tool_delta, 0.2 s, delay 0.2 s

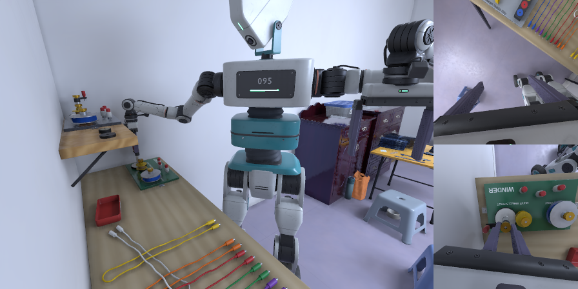R -478 397 1139, 0 100 0, 38 0 -92, 28. L 412 197 491, 0 100 0, -96 0 28, 128. Base. Camera 515, -1 32 95, 100 3 0

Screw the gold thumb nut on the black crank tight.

R499500500500500598491 L500500500 B500500500
